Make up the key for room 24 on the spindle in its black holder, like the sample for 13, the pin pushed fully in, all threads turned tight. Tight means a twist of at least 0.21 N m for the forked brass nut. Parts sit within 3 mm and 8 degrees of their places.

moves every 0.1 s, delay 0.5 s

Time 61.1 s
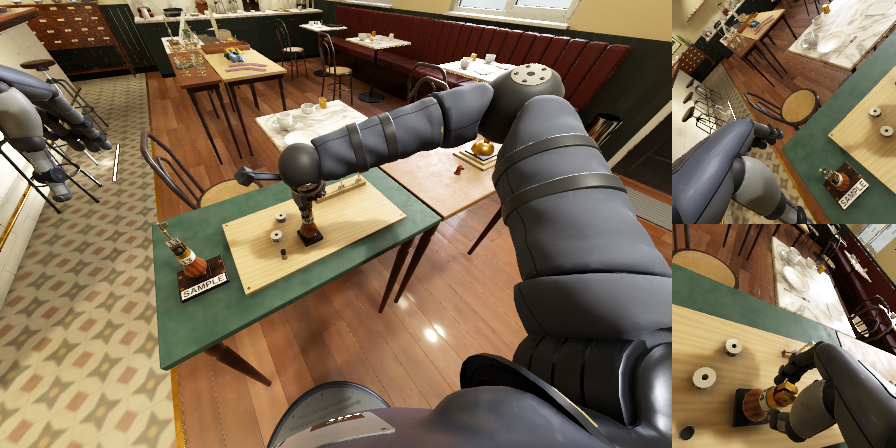C548 R483600349501600500474500596029t514522624i523566626m507566625r490542556l478542551e570530326 L419541311500600500530500405096t515512623i521394624m504394625r487393622l472396602e371529240

R500500501500466501500r500500502l500500502
R500500501500466500500r500500502e502528505
R500500501501464500500l501500502e498542507
R501501500500459500500r500500502e488549509
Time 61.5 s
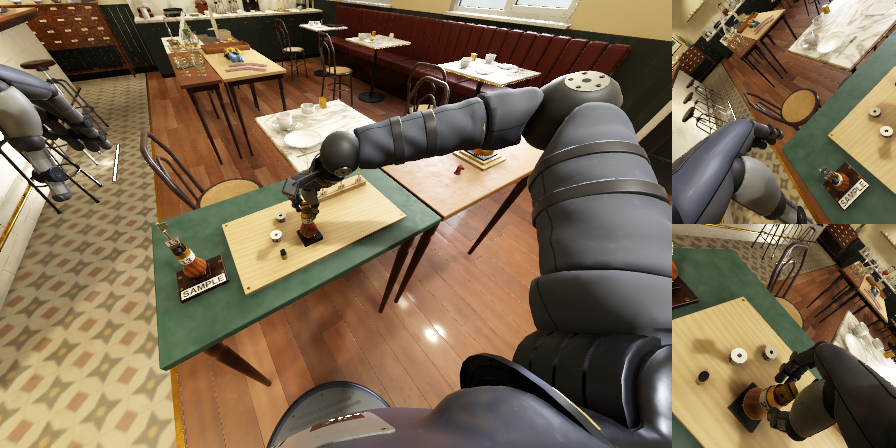C548 R483599349501600500419501558030t515524624i523569626m507569625r490540561l478540554e581533324 L419541311500600500530500405096t515512623i521394624m504394625r487393622l472396602e371529240

R501501500500455500500l500500502
R500501500500451500500r500500502l500500502
R499499500500447500500
R499499499500445500500
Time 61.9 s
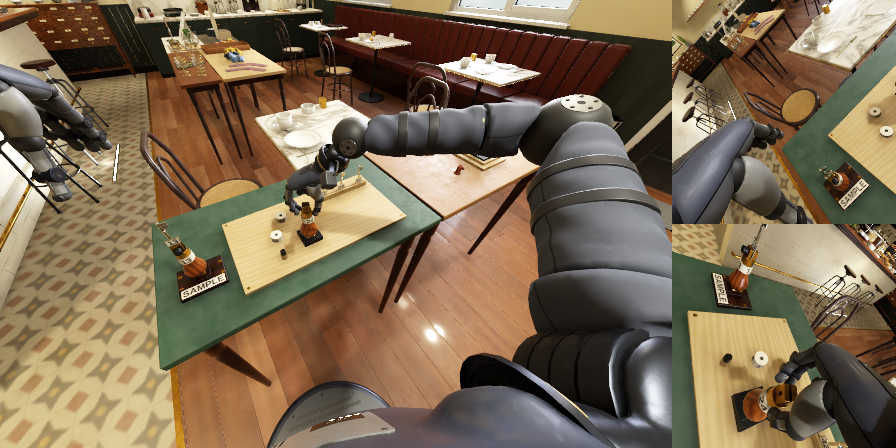C548 R483599349500600500401500517030t514524624i523569626m507569625r490540563l478539557e582540325 L419541311500600500530500405096t515512623i521394624m504394625r487393622l472396602e371529240

R500500499501446500500t501504500i500495500m500497500e446493505 Le501500500
R500500500501450500500t501505500m500496500
R500499501501457499500i500494500m500496500
R500500500501474499500t500499500i500494500m500496500
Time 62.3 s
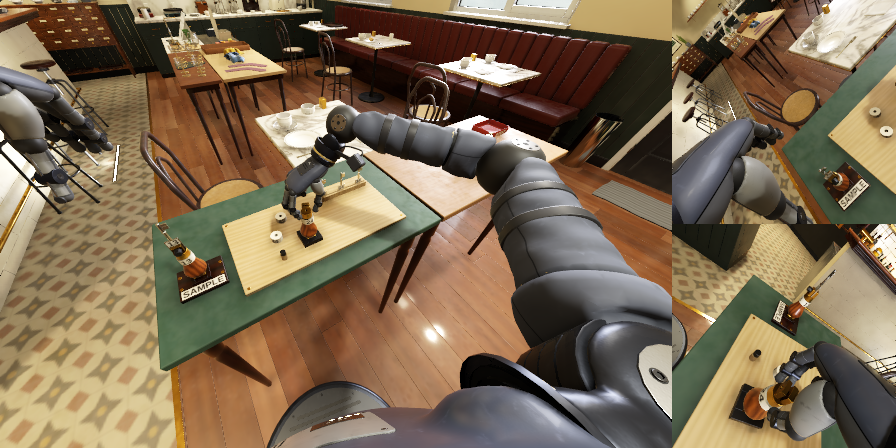C548 R483600349500600500418500443030t514524624i523569626m507569625r491540566l479539559e567557330 L419541311500600500530500405096t515512623i521394624m504394625r487393622l472396602e371529239

Rt499500500i500499500m499500500
Rt499507499i500498499m500499500r500500499l500500499
Rt500514496i499496498m500497498r500500497l500500497
Rt501516496i499493498m500495498l501500497
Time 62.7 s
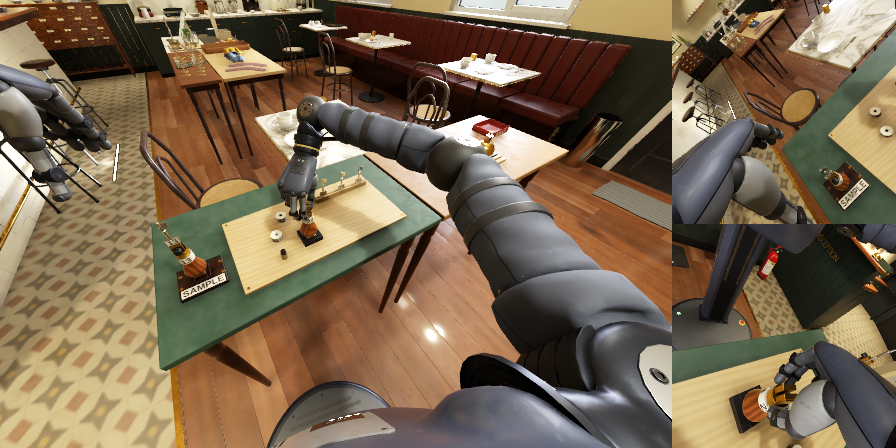C548 R483599349499600499482499402024t515527624i523565626m507566625r491540566l479539560e546554331 L419541311500600500530500405096t515512623i521394624m504394625r487393622l472396602e371528239

R499499500500508500500t502513497r500500497e508495501
R500499500500519500500t501509498i499494498r500500497l501501497
R501500500501532500500
R501500500501544500500t502510498r500500497l500500498
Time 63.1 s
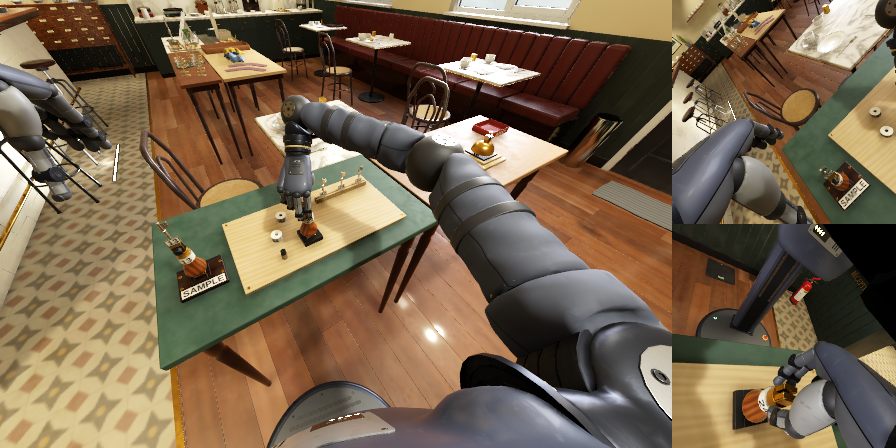C548 R483599349499600499496499400023t515527625i524564626m506565625r491540565l479539559e544554331 L419541311500600500530500405096t515512623i521394624m504394625r487393622l472396602e371529239

R501499500500550500500t502511497i499493498r499500497l500500498e552502497
R500499500500552501500t503513496m500495498l500500498
R500499500500551501500t503515496i499492498m500494498r500501498l500501498e547494492
R500499499500550501500
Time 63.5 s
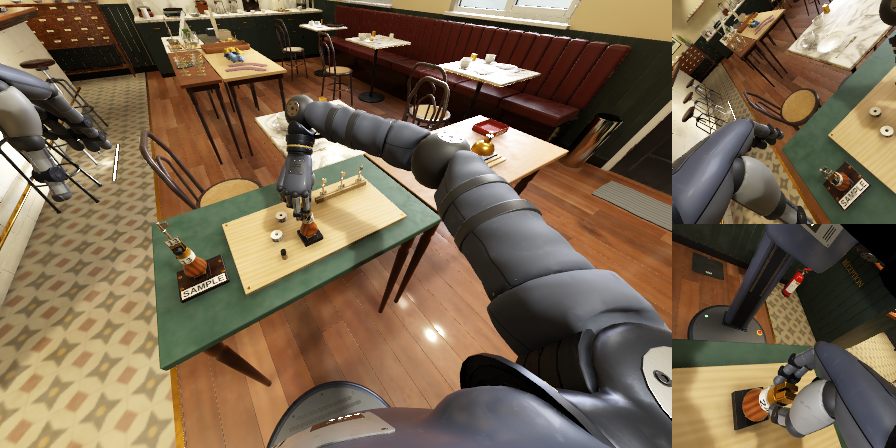C548 R483599349500600500483499402021t515528624i524564626m506565625r491540562l479539556e548553331 L419541311500600500530500405096t515512623i521394624m504394625r487393622l472396602e372529240

R500499499500546501500r500501499l500501499e532478490
R500499500500541501500r499501499l500501499
R500499500500538500500t502510498i499494499m499496499
R500499500500537500500r500501499
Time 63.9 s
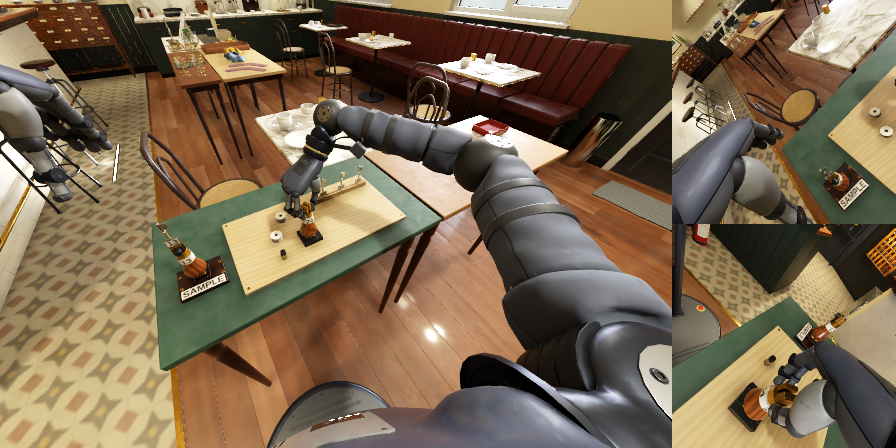C548 R483600349500600501416501445021t515528624i524564625m506564625r490540558l479540553e573554329 L419541311500600500530500405096t515512623i521394624m504394625r487393622l472396602e371529239

R500499500500536501500r500502499e498476497
R500499500500536501500i499494498
R500499500499539500500
R499500500499542500500e478489505
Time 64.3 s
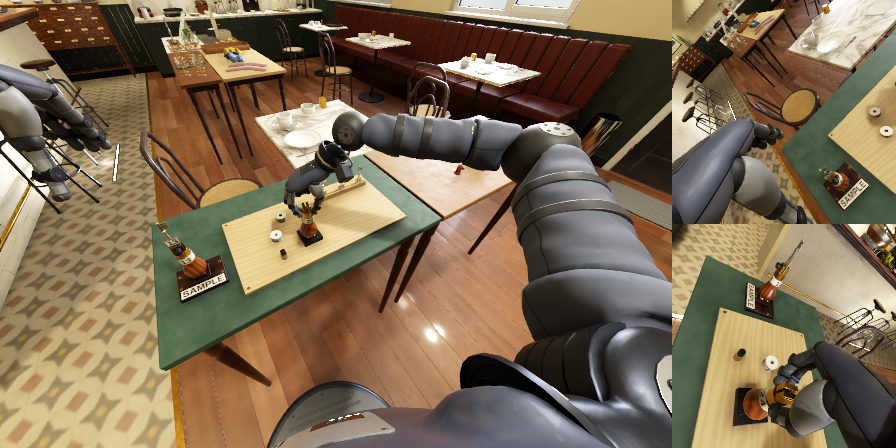C548 R483600349500600501400500502021t515528624i524564625m507564625r490541557l478541552e582546326 L419541311500600500530500405096t515512623i521394624m504394625r487393622l472396602e371529239

R499500500500545500500t502511497i499493498m500495498
R500499500500549499500t503513497i498492498
R500499500500552499500t503514496m500494498e454492507
R499499500500553500500i498491497
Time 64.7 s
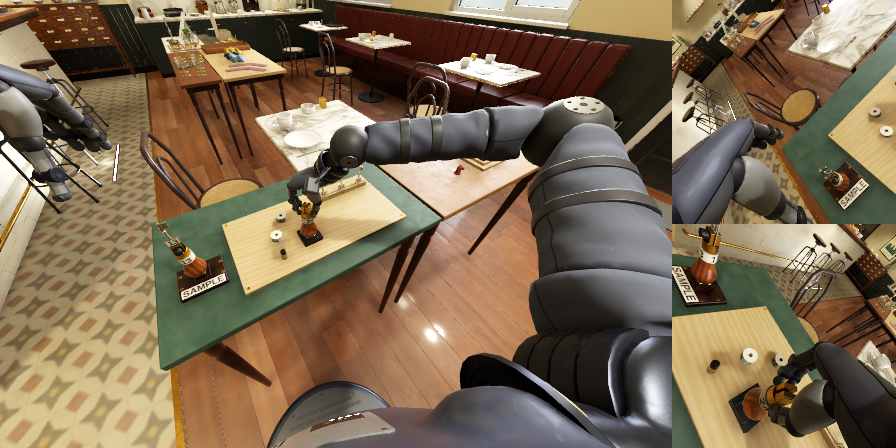C548 R483600349500600501420500560021t515528624i524564626m506564625r490543556l478542551e581537325 L419541311500600500530500405096t515512623i521394624m504394625r487393622l472396602e371529239

R499499500500546500500
R500499499500536499500t502514496e466500501
R501499499500522499500t501507498i499496499m500497499
R500499499500507500500t500501500i500501500m500501500
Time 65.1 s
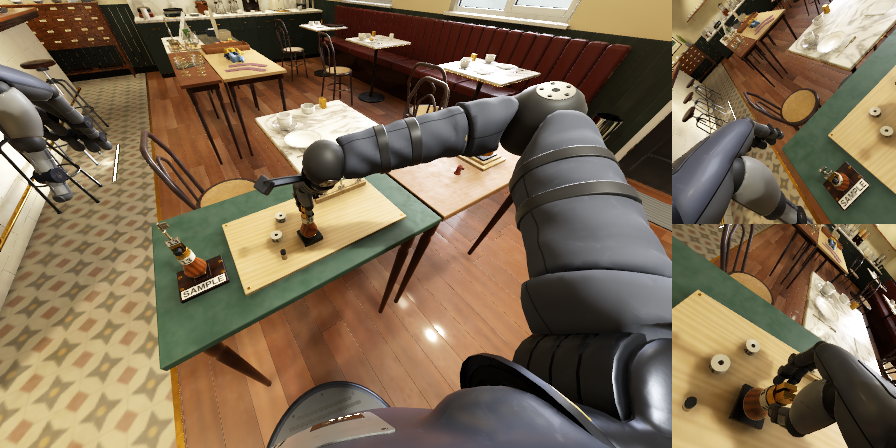C548 R483600349500600500478500598021t516528624i524564626m506564625r490543556l478542551e565533328 L419541311500600500530500405096t515512623i521394624m504394625r487393622l472396602e371529239

R500498499499498500500t500499500i500502500m500502500
R501497500499494500500t500498500i500503500m500503500
R501494500500491500500t500496500i500503500m500503500
R500489500500487500500t500492500i500508500m500507500r500499502l500499501
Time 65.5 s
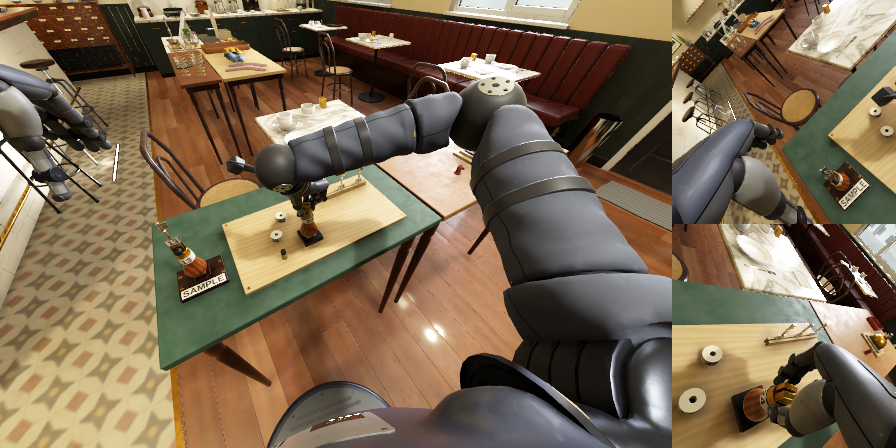C548 R483600349500600501535499594021t516528624i523564625m506564625r490543556l478542551e553533329 L419541311500600500530500405096t515512623i521394624m504394625r487393622l472396602e372528239

R500486500500484500500t500490500i500511500m500510500r500497503l501497503
R500486500500483500500t500493500r500498506l501498505
R500490500500486500500i500504500r500499504l500499503
Rm501502500l500500502
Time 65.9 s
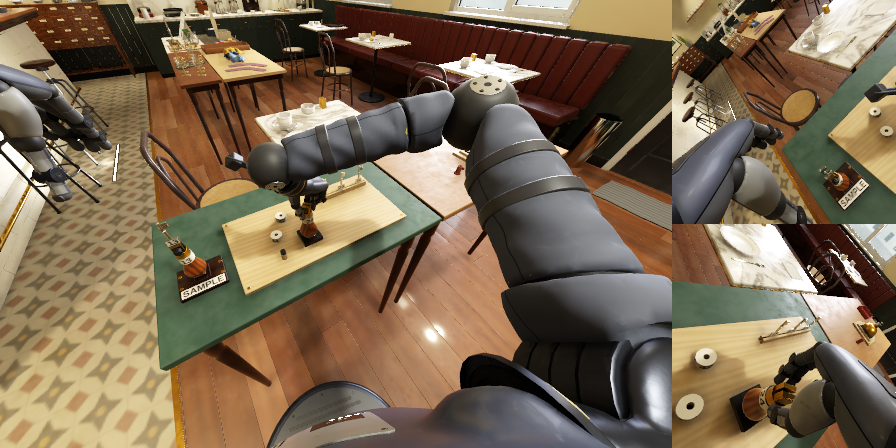C548 R483599349500600500538500593025t516526625i524566626m506566625r490543556l478542551e552533329 L419541311500600500530500405096t515512623i521394624m504394625r487393622l472396602e371529239

Rr500500502l500500502
hold
Rr500500502l501500502
Rt500499500i500501500m500499500
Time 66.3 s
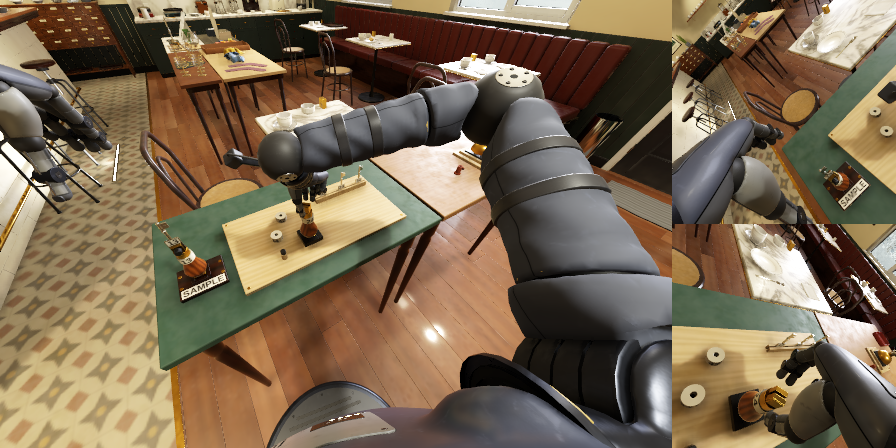C548 R483593349500600500513499599046t515517625i524578626m506576625r490540561l479539555e560530328 L419541311500600500530500405096t515512623i521394624m504394625r487393622l472396602e371529239

Rt499493501i498508501m499491497
Rt499484501i495518501m498474480r500500501
Rt500477499i495523498m499468460r500500502l500500501
Rt501479498i494518497m501480461
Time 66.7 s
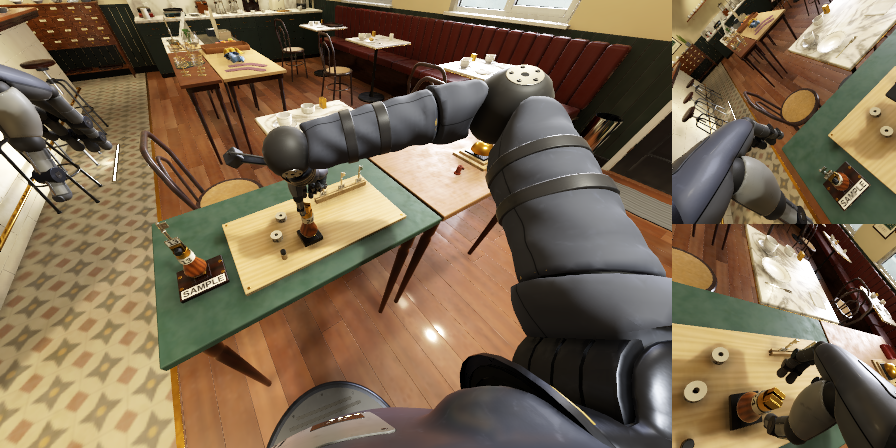C548 R483593349500600500510500599047t515516625i524578626m507578625r490540563l478539557e560530328 L419541311500600500530500405096t515512623i521394624m504394625r487393622l472396602e371529239

Ri496510497m501493473l500500501
Rt500495499
Rm500499494
hold
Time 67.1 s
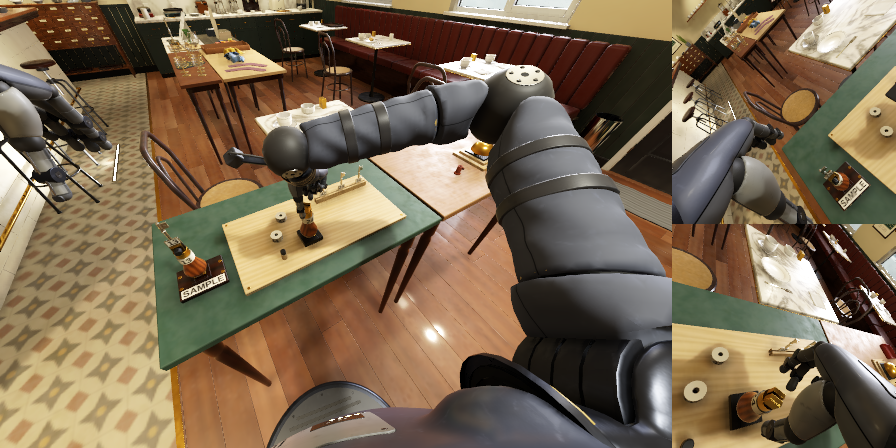C548 R483593349500600500510500599055t515504626i520592627m505557612r490540564l479539558e560530328 L419541311500600500530500405096t515512623i521394624m504394625r487393622l472396602e371529239

R500500500500498500500t500504501i500492502
R500500500500486500500t500512502i500482502e513498498
R501501500500472500500t500515501
R501501499499459500500i500488500
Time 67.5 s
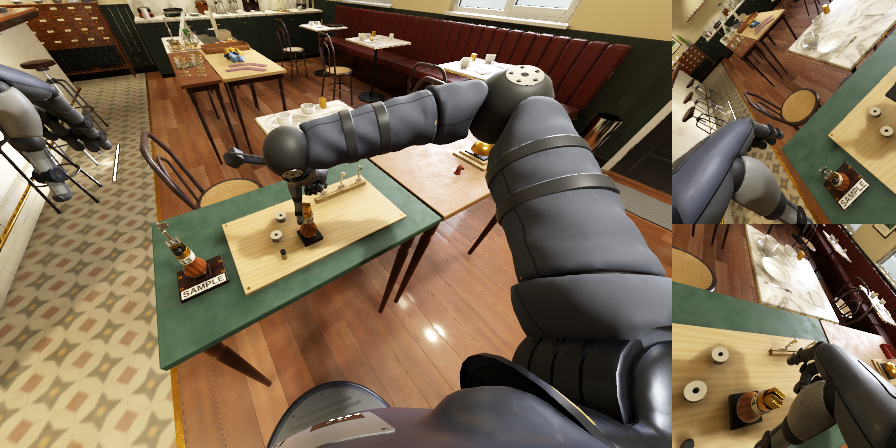C548 R483593349500600500510500599072t515488623i515606624m506544576r490540566l479539559e560530328 L419541311500600500530500405096t515512623i521394624m504394625r487393622l472396602e371529239

R501501499499451500500i500489500e542510494
R501501500500452501500i500489500
R500500500500456501500t500502498i500489500e527506493
R500500500500459501500t500509500i500495500
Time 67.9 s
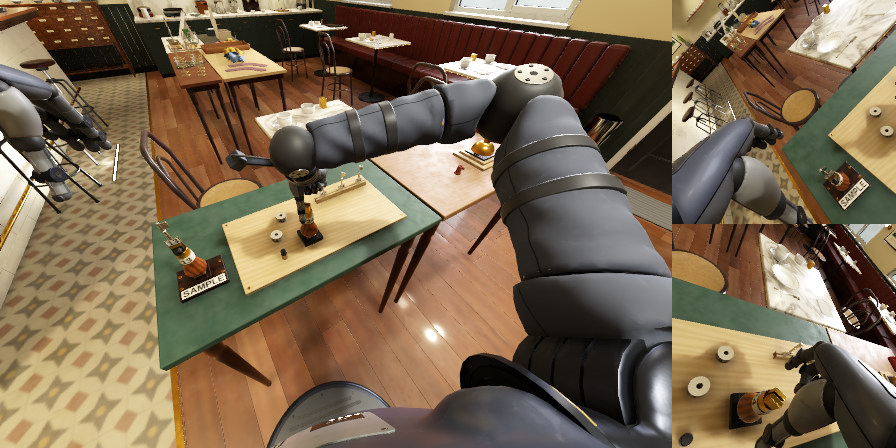C548 R483593349501600500489500599055t515497624i515590626m506544575r490540566l479539559e566530327 L419541311500600500530500405096t515512623i521394624m504394625r487393622l472396602e372529240

R500500501500462501500t500512500i500494500
R500501501500463501500t500511500e505514501
R500500500500462500500t500510500e498512503
R500501500500460500500t500501500i500496499m500500499
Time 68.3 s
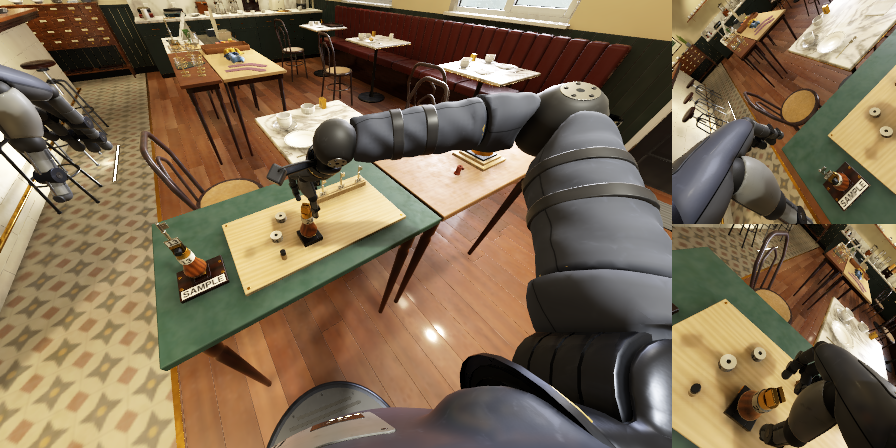C548 R483594349501600500432501574042t515504625i515578626m506544575r490540566l479539559e578534325 L419541311500600500530500405096t515512623i521394624m504394625r487393622l472396602e371529239

R500501500500459500500t499500500i499499500
R500501500500456500500t500501500i500499500e475517510
R500501500500450500500t500508499i500494499m500500499r500500499l500500499
R500501499500446501500t500505500i500501500m500500501r500500501l500500501
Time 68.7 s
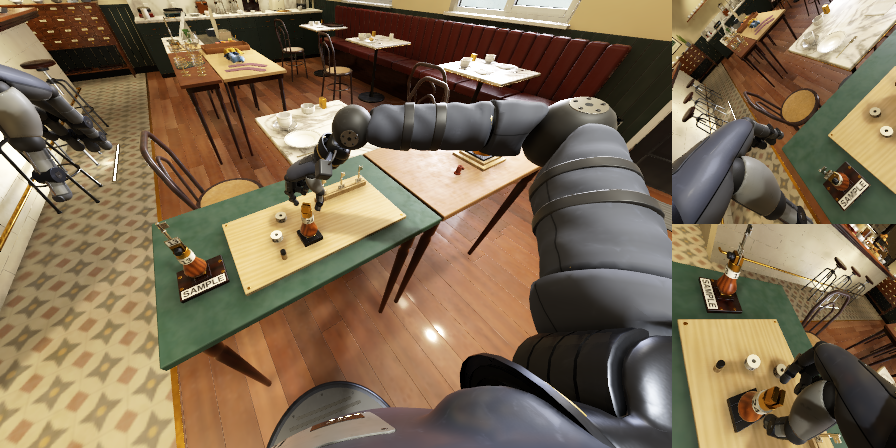C548 R483593349500600500401500517025t515518625i516571626m506543575r490540566l479539559e583539325 L419541311500600500530500405096t515512623i521394624m504394625r487393622l472396602e371529239

R499501499500445500500t500502500r500500501e449505507
R499501500501451500500l500500501
R500501500501459500500
R501501500500472499500
